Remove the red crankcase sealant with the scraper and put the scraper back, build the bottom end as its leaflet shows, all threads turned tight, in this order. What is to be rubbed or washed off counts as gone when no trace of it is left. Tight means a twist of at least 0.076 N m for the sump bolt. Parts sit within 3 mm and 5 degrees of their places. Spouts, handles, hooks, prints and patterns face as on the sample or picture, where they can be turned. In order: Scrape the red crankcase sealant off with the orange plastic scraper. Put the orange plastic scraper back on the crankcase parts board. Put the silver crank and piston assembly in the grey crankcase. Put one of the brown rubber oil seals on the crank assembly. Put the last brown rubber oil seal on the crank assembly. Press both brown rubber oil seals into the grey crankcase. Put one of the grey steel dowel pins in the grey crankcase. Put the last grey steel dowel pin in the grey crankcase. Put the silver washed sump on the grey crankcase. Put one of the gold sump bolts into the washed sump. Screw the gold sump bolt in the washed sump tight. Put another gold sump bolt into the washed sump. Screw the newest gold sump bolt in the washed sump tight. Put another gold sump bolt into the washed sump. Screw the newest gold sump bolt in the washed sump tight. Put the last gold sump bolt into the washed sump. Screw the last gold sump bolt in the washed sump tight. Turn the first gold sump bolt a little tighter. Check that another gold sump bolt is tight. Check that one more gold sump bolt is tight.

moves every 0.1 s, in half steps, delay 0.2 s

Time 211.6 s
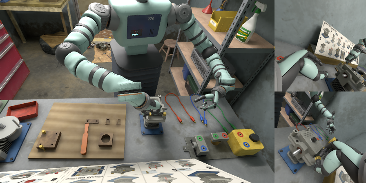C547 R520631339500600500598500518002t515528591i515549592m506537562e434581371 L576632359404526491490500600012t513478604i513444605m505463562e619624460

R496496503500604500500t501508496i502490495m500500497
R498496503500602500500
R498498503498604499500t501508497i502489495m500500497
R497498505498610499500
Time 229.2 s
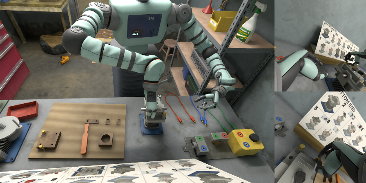C547 R520631339500600500495500400002t509528591i516548593m506538552e448568369 L576632359404526490490500600012t513478604i513444605m505463562e619623460

hold
Rt510522484
R496496503500500500500
hold
hold
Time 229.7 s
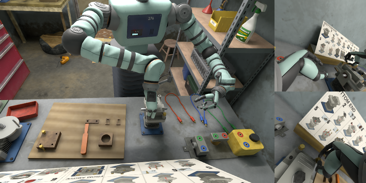C547 R520631339500600500496500400002t509528591i516548593m506538552e448568369 L576632359404526490490500600012t513478604i513444605m505463562e619623460

hold
Rt510521487i504481486
Rt505510495i501490495
Rt500499500i501500500
Ri500501500
R496498503t500498500i500502500
Rt500497500i500503500
Rt500495500i500505500
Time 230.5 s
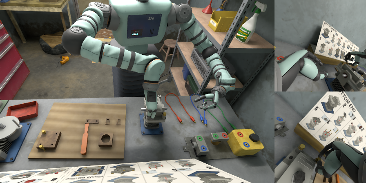C547 R520631339500600500495500400004t509527591i516549593m506538552e448568369 L576632359404526490490500600012t513478604i513444605m505463562e619623460

Rt502496500i499506499m500499504
Rt504498500i499504499m500499505
Rt504500500m500498507
Rm500499506
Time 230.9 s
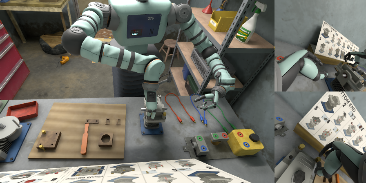C547 R520631339500600500495500400010t510523591i515554592m506538554e448568369 L576632359404526490490500600012t513478604i513444605m505463562e619623460

hold
Rm499500503
Rt501500500
hold
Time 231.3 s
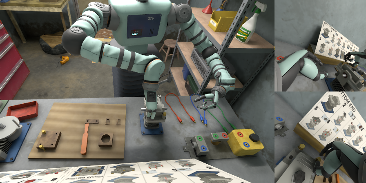C547 R520631339500600500495500400010t514523591i515555592m505536562e448568369 L576632359404526490490500600012t513478604i513444605m505463562e619623460

hold
R496492503
R492486502
R480476503
R463466500500498500500t500499500i500501500
R439464498500496500500
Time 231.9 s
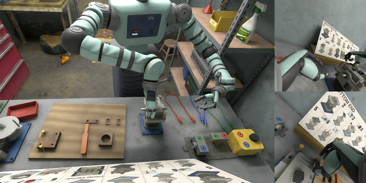C547 R518628339500600500495500400010t514523591i515555592m505536562e446566370 L576632359404526490490500600012t513478604i513444605m505463562e619623460

R413466495500494500500
R392476492502492501500
R381486491502490501500
R377494491500490500500
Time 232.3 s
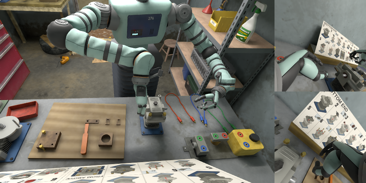C547 R500622338500600500500500400011t514523591i515556592m505536562e427562374 L576632359404526490490500600012t513478604i513444605m505463562e619623460

R377500491500492500500
R377506491502492501500
R379508492500492500500
R379512492500492500500
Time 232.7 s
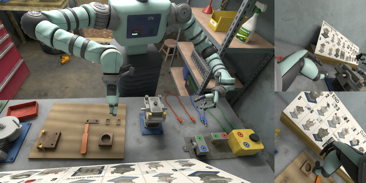C547 R477622336500600500506500400011t514523591i515556592m505536562e404561388 L576632359404526490490500600012t513478604i513444605m505463562e619623460

R379516492500492500500
R379520492499492502500
R381522491499490502500
R383528492500490500500
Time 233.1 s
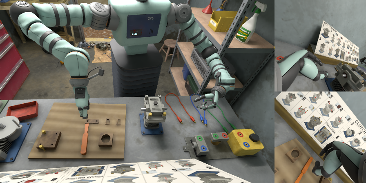C547 R450626333501600500513500401011t514523591i515556592m505536562e390559404 L576632359404526490490500600012t513478604i513444605m505463562e619623460

R383534492500492500500
R390540491500492500500
R396548492500490500500
R412554494499490502500
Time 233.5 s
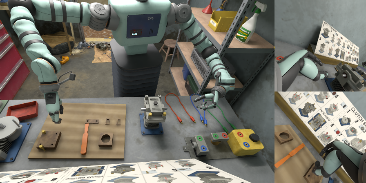C547 R424633331501600500519500402011t514523591i515556592m505536562e385557412 L576632359404526490490500600012t513478604i513444605m505463562e619623460

R431560496499492502500
R454558497499492502500
R470550500499494502500e508522477
R486536501e507520479
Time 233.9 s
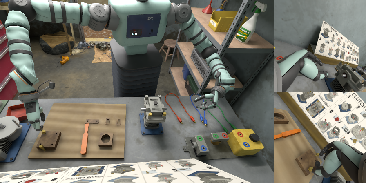C547 R405648329501600500526500404011t514523591i515556592m505536562e385562410 L576632359404526490490500600012t513478604i513444605m505463562e619623460

R496522503499498502500
R498510503
hold
hold
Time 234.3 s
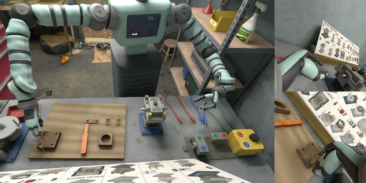C547 R403654329500600500528500404011t514523591i515556592m505536562e386565408 L576632359404526490490500600012t513478604i513444605m505463562e619623460

hold
hold
R503496502
R505496503
hold
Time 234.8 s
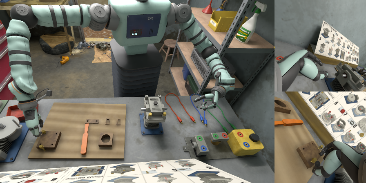C547 R403654329500600500528500404011t514523591i515556592m505536562e386565408 L576632359404526490490500600012t513478604i513444605m505463562e619623460

hold
R501500503
R501504503500502500500
R501508503
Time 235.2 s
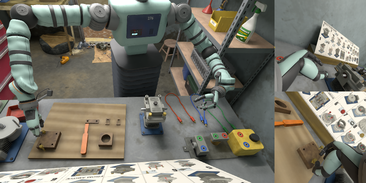C547 R403655329500600500528500404011t514523591i515556592m505536562e386565407 L576632359404526490490500600012t513478604i513444605m505463562e619623460

R501512503500502500500
R501512503
R501510503t500503500i500497500
R501506503t500505500i500494500
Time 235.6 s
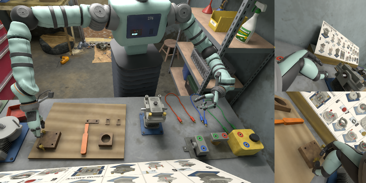C547 R403658329500600500526500404011t514523591i515556592m505536562e387566406 L576632359404526490490500600012t513478604i513444605m505463562e619623460

R500502500
Ri500494500
R501496503i501494500
Rt500501500i501494500
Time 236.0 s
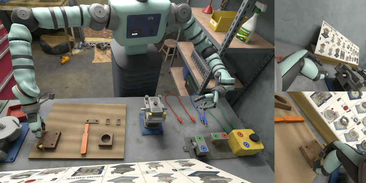C547 R403659329500600500526500404003t514527591i515550592m505536562e387567406 L576632359404526490490500600012t513478604i513444605m505463562e619623460

Rt500498499i500498498
Rt501502498i501497497m500501499
Rt501505496i501496496m501500497
Rt501506497
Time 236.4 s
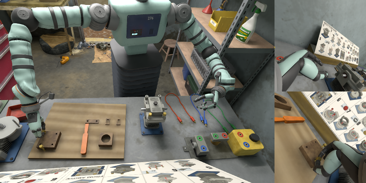C547 R403659329500600500526500404003t515526590i516548591m505536561e387567406 L576632359404526490490500600012t513478604i513444605m505463562e619623460

Rt501506498i501494498m500500497
Rm500500497
R501488503
R501480503t500506498m500500497
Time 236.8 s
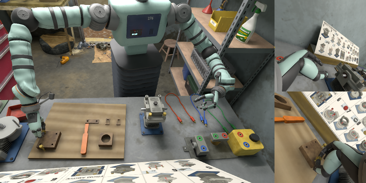C547 R403659329500600500526500404002t515527590i516548592m505536558e387567406 L576632359404526490490500600012t513478604i513444605m505463562e619623460

R501468503
R503456502500498500500
R507444504500494500500m500500498
R512434507500488500500
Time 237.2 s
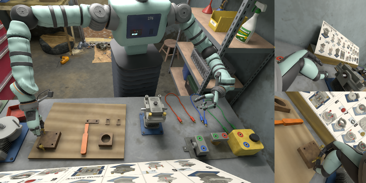C547 R403652329500600500527500404002t515527590i516548592m505536555e386564408 L576632359404526490490500600012t513478604i513444605m505463562e619623460

R526426510500478500500
R543424513500470500500m500501499
R563426519500466500500
R579428526501464498500
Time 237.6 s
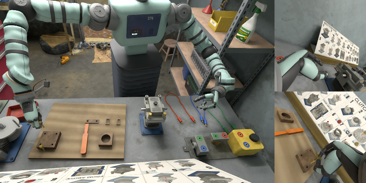C547 R410636331500600500544500410002t514527590i516548592m505537553e385558413 L576632359404526490490500600012t513478604i513444605m505463562e619623460

R595434530501462498500
R605442534501462498500
R609450534502462501500
R614456534500462500500
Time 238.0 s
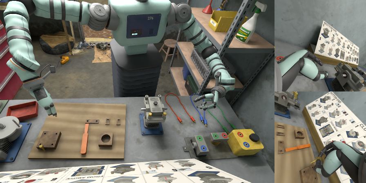C547 R431623337500600500567500426002t514527590i516548592m505537553e385554416 L576632359404526490490500600012t513478604i513444605m505463562e619623460

R616464535501462498500
R617468536501462498500e519508458
R619470537501462498500e527508448
R617472536501462498500
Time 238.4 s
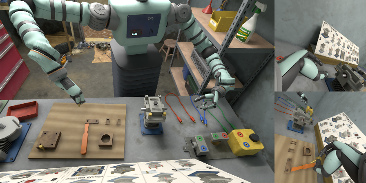C547 R453617344499600500584500445002t514527590i516548592m505537553e387555410 L576632359404526490490500600012t513478604i513444605m505463562e619623460

R616478538501462498500
R616480538501462498500
R616484538501462498500
R617486536500464500500
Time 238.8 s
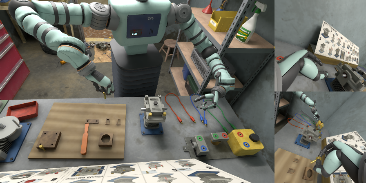C547 R479612352500600500596500472002t514527590i516548592m505537553e396558396 L576632359404526490490500600012t513478604i513444605m505463562e619623460

R617490536500464500500e581510429
R616494538501462498500
R616498538499462497500t502505498i501494496
R613504536499464497500
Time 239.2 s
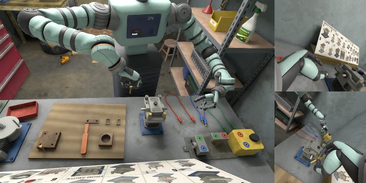C547 R505610359499600501600501500002t514527590i516548592m505537553e413561381 L576632359404526490490500600012t513478604i513444605m505463562e619623460

R601516533499464497500
R585526529501466498500
R562530521500474500500
R539532513498480499500
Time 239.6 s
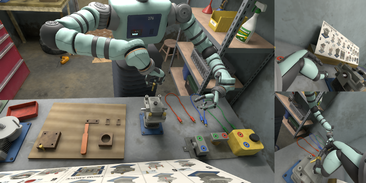C547 R529615367499600501595501530003t516527590i517547592m505537553e435567371 L576632359404526490490500600012t513478604i513444605m505463562e619623460

R517526507499488497500
R504518505
hold
hold
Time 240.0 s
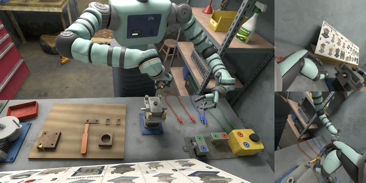C547 R533621368500600501593500537003t516527590i517547592m505537553e441573370 L576632359404526490490500600012t513478604i513444605m505463562e619623460

hold
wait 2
R496498500
R495498502
hold
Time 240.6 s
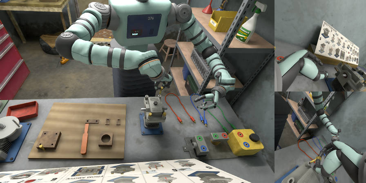C547 R533621368500600501593500537003t516527590i517547592m505537553e441573370 L576632359404526490490500600012t513478604i513444605m505463562e619623460

hold
hold
R499500502498500499500
R500504500497500496500
R500506500497500496500
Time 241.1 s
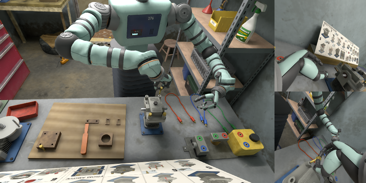C547 R533621368500600500593500537003t516527590i517547592m505537553e441573370 L576632359404526490490500600012t513478604i513444605m505463562e619623460

R500510500497500496500
R499514502e500508500
R498518503e500508500
R497522501e504514500
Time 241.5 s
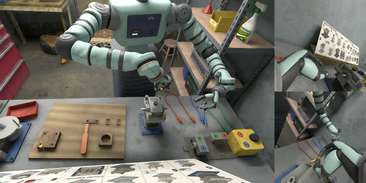C547 R533624368503600499593498537003t516527590i517547592m505537553e440575370 L576632359404526490490500600012t513478604i513444605m505463562e619623460

R497526501
R499522502
R498514503
R499506502
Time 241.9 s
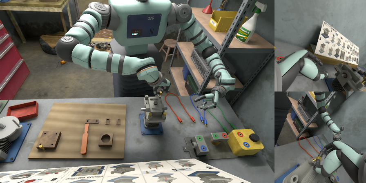C547 R533629368503600499593498537003t516527590i517547592m505537553e440578370 L576632359404526490490500600012t513478604i513444605m505463562e619623460

R499500502
hold
hold
R496494503501532503500t501509496i501492495
R495494502503564506500t501510496i501491495
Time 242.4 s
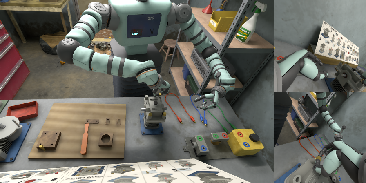C547 R533631368503600499593498537003t516527590i517547592m505537553e440579370 L576632359404526490490500600012t513478604i513444605m505463562e619623460

R494494503503582504500i501490494
R493496505502594501500i500489494
R493496505500600500500t501510495
R495496504498604499500
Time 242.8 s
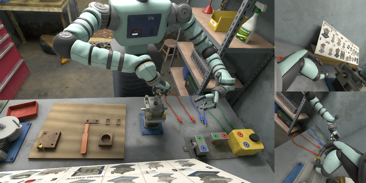C547 R533631367499600500599501489002t515528590i519548592m505537553e438569370 L576632359404526490490500600012t513478604i513444605m505463562e619623460

R495496504498608499500t502509496
R495494504498608499500
R497496505498608499500
R497496505498606499500t501508496i501490494
